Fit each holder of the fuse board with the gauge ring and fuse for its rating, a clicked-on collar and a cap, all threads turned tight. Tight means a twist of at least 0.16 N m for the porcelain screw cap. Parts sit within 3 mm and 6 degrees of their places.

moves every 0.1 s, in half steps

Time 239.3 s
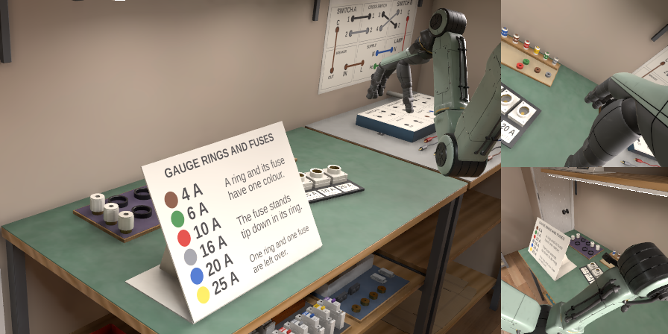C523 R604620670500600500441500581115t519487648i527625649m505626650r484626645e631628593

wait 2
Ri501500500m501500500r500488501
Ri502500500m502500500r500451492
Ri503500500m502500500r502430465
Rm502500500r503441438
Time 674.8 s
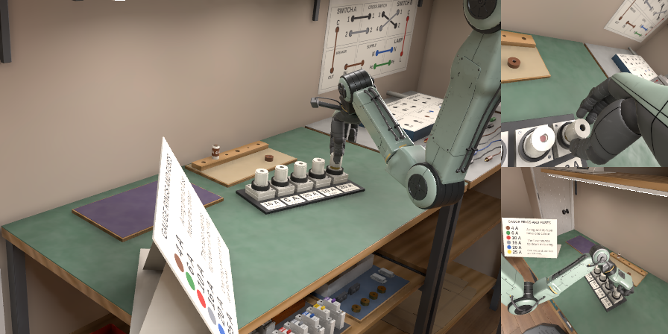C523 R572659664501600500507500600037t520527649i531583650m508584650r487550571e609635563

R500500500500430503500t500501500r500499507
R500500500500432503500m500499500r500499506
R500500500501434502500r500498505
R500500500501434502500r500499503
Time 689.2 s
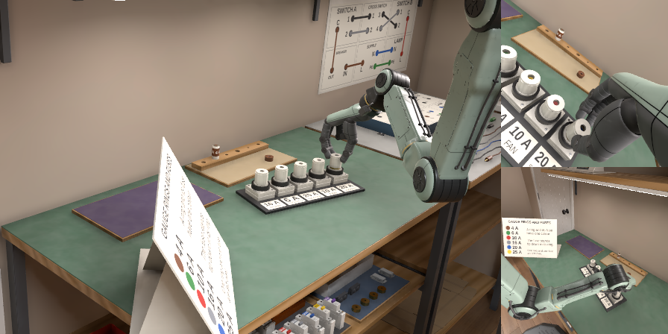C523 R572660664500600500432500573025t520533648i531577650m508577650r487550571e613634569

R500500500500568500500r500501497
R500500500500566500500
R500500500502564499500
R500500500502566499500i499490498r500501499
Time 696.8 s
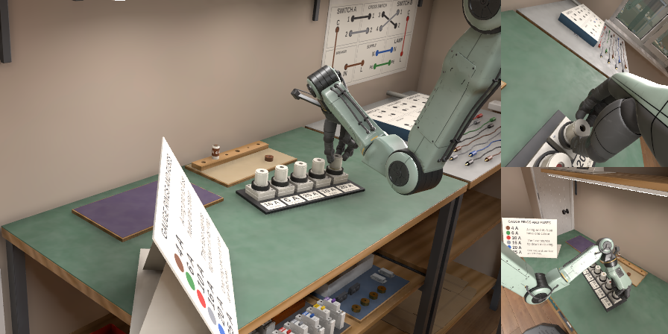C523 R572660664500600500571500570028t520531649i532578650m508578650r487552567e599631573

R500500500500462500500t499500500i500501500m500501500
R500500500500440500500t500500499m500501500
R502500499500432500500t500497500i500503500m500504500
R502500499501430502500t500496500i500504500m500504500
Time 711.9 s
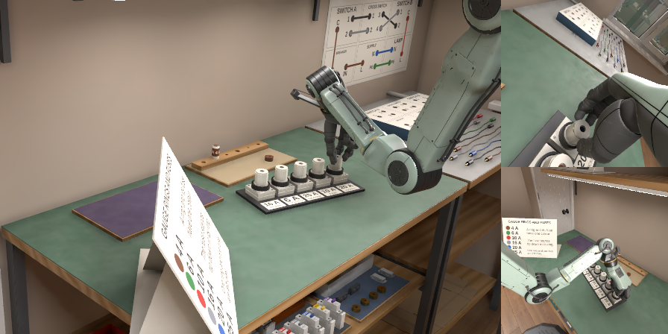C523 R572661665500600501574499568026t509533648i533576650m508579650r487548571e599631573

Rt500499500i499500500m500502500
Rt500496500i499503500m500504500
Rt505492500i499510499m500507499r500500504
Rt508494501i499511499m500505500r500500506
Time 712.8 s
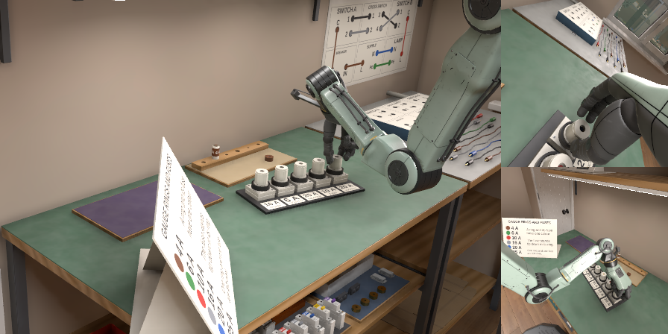C523 R572661664500600500574499567040t518527649i531586650m509586650r487548579e599631573

Rt501500500
hold
R500494500
R500484500
R500476500
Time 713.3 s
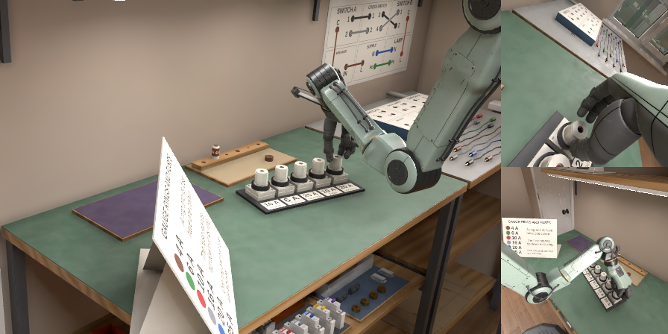C523 R572659664500600500574499567040t519527649i530586650m509586650r487548580e598631574

R500474500
R500478500
R500482500
R500486500
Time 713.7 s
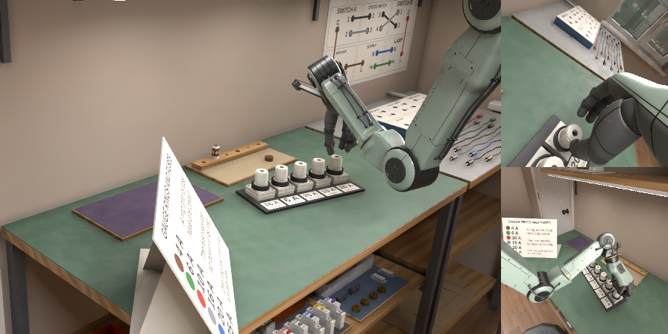C523 R572654664500600501574499567040t519527649i530586650m509586650r487548580e597630575

R500492500
hold
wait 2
R499494498
R499480498e498482501
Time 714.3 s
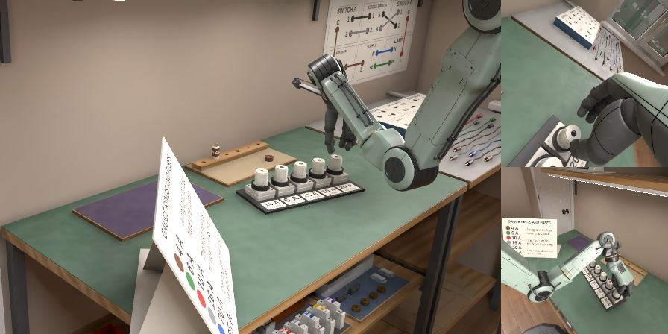C523 R572653664500600500574499567040t519527649i530586650m509586650r487548580e597630576

R500466500e500464500
R500454500e500456503
R502450499e498458504
R500454500e500460503
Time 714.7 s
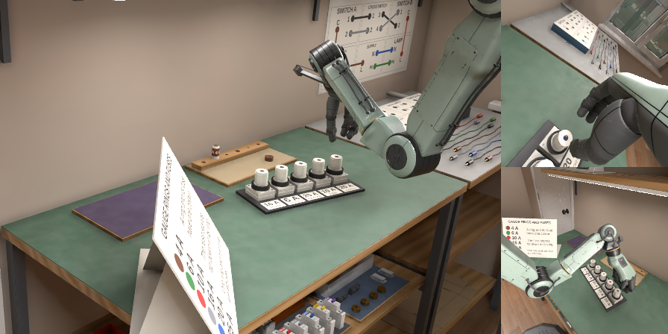C523 R572643664500600500574499567040t519527649i530585650m509586650r487548580e597622576

R498462501e500460500
R498462501e500460500
R500462500e500460500
R502460499e500460500
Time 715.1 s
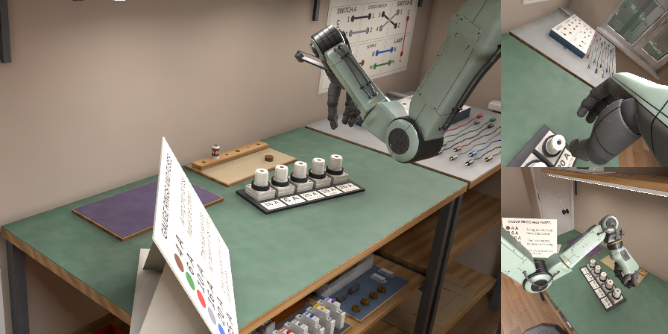C523 R572634664500600500574499567040t519527649i530585650m509586650r487548580e597613576

R500460500e500460500
R500468500e502460499
R500482500e503472498
R500496500
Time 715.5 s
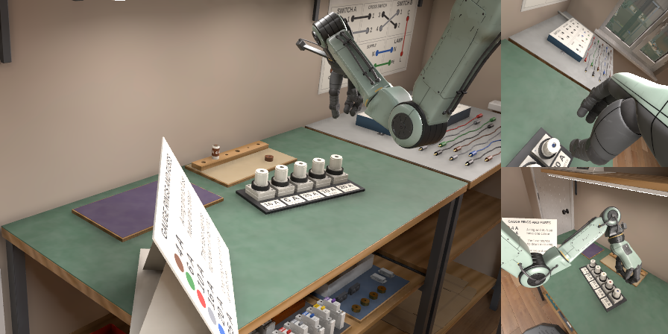C523 R572627664500600500574499567040t519527649i530586650m509586650r487548580e597605576

hold
hold
hold
hold
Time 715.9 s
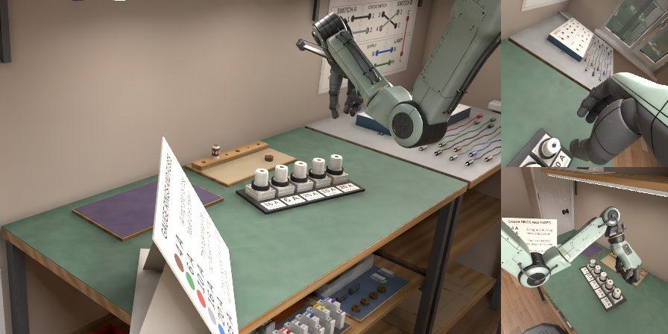C523 R572628664500600500574499567040t519527649i530585650m509586650r487548580e597605576

B499500504
B496500510
B494500518
B491500525
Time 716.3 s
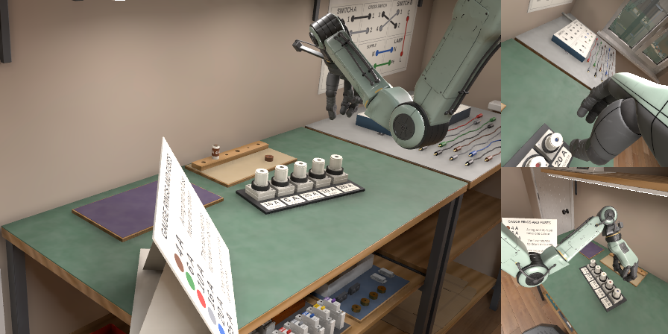C523 R568628661500600500571500570040t519527649i530586650m509586650r487548580e597605574

R501498497 B489500532
B487500538
B485499544
R499500498 B483499549
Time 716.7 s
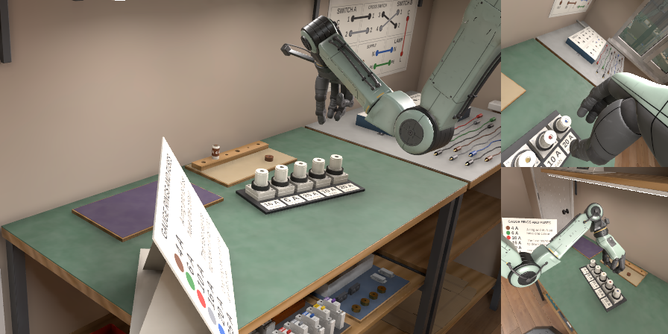C523 R558628648500600500561499579040t519527649i530586650m509586650r487548580e598605566

B482499553
B481499557
B479499561
B478499563
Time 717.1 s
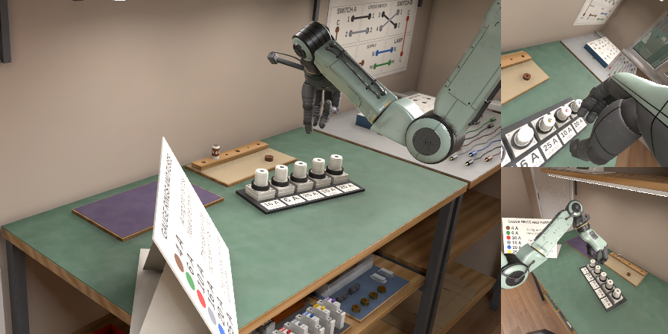C523 R547628629500600501546499589040t519527649i530586650m509586650r487548580e601605556

B478499565
B478499566
B477498566
R498500500 B478498565
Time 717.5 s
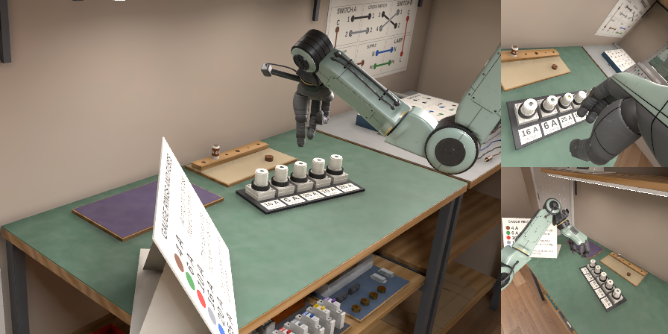C523 R540628607500600501529499596040t519527649i530586650m509586650r487548580e607605544

B479499562
B479499559
R500500502 B480499558
B482499554
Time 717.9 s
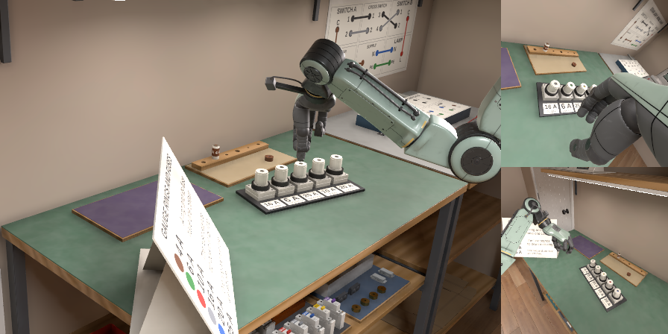C523 R537627582500600501509499600040t519527649i530585650m509586650r487548580e615605535

B484499549
B485499544
B487499538
B489499531
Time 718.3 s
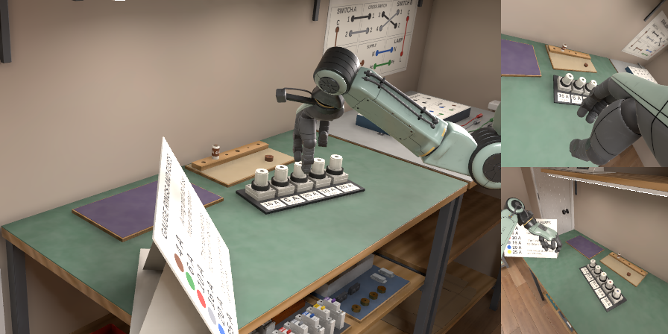C523 R537628566500600501496499600040t519527649i530585650m509586650r487548580e621605529

R500500502 B492499524
R500500502 B494499518
R499500502 B497499511
hold
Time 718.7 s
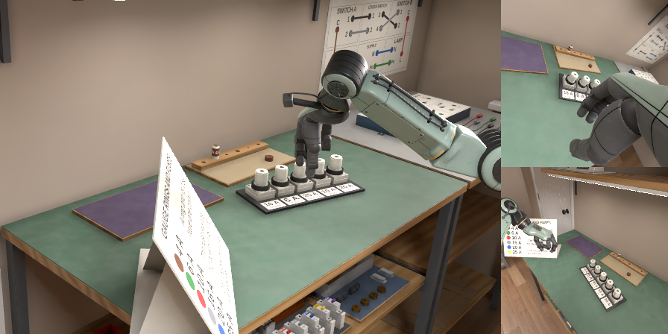C523 R538627561500600501491499600040t519527649i530585650m509586650r487548580e624605527

hold
R486494490500492500500 B500500500
R472488475500482500500
R455480460500474500500
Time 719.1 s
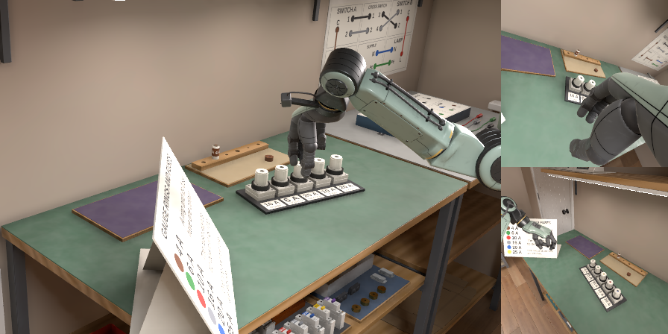C523 R535626558500600501485499599040t519527649i530585650m509586650r487548580e623604526

R442474450500468500500
R435472446500464500500
R435472446498462499500
R436470446498462501500
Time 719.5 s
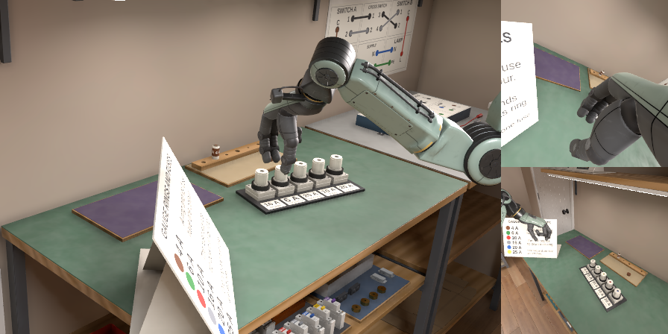C523 R520620545501600500456500590040t519527649i530585650m509586650r487548580e615601523

R435468446499464502500
R435468446499464502500
R436470446498464501500
R446476455498470501500
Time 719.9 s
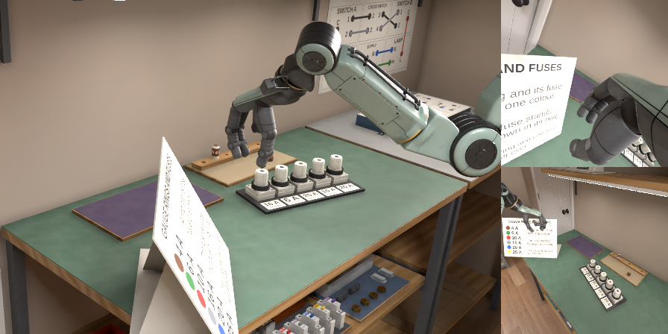C523 R506613533501600500433500574040t519527649i530585650m509586650r487548580e606596521

R461482468499478502500
R470484475499482502500
R470484475499484502500
R456482464500476500500
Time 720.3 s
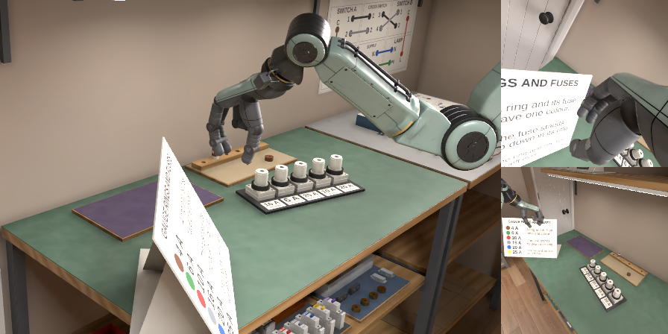C523 R498609527500600500423500564040t519527649i530585650m509586650r487548580e601592519

R441480452500468500500
R435478446498464501500
R435480446498464501500
R438484447499464502500
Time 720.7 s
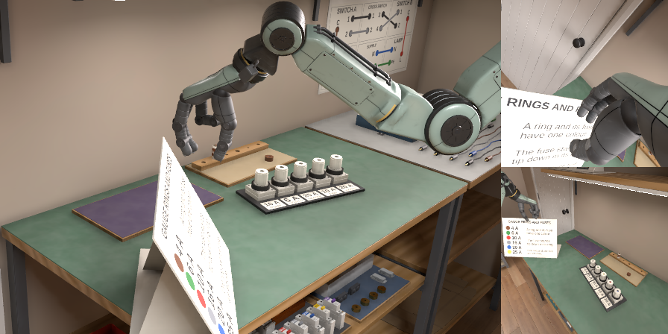C523 R483605515501600500409501540040t519527649i530585650m509586650r487548580e591585517

R440486447499462502500
R440490447499462502500
R441494452499464502500
R451498461498470501500
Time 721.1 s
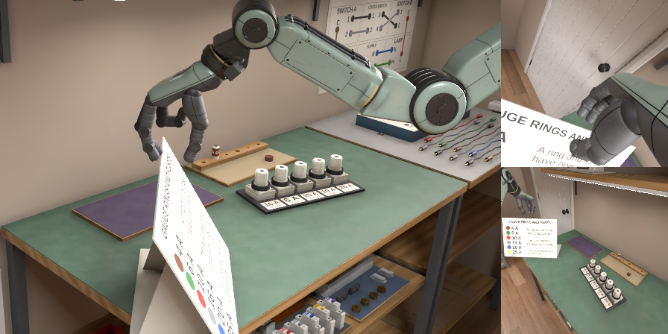C523 R471603504501600501401501513040t519527649i530585650m509586650r487548580e582575515

R465500471498478501500
R484500485
R497500497499498502500
R500500500
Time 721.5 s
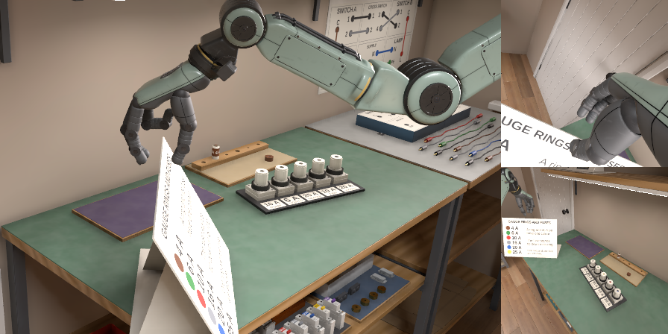C523 R467603501501600500400501506040t519527649i530585650m509586650r487548580e579571514

hold
R498502499498500499500
R494516500499498489500
R489528503498498477500
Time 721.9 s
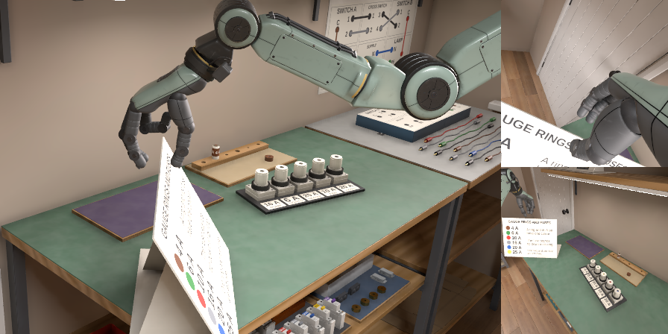C523 R467606500506600500400506505040t519527649i530585650m509586650r487548580e577569515

R489528503498500477500
R491524502499500481500
R494524500499500481500
R500524500499500483500
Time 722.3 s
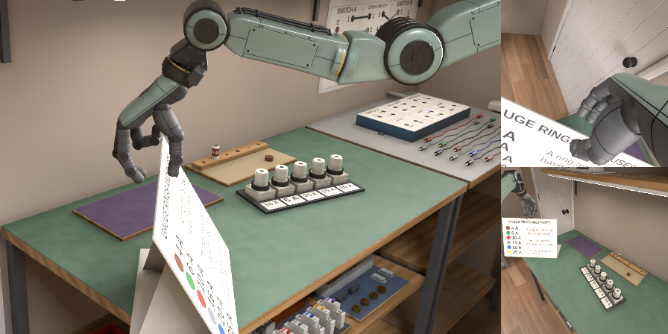C523 R465611501523597499403523505040t519527649i530585650m509586650r487548580e568554515

R510532501
R518538501501500496500
R518534501501500498500
R513522500
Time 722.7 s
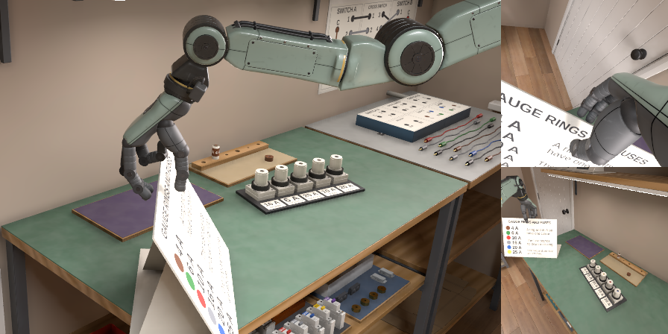C523 R469619501526597499404526505040t519527649i530585650m509586650r487548580e568555515

hold
R502502501
hold
hold
Rt500503500i500496500m500497500
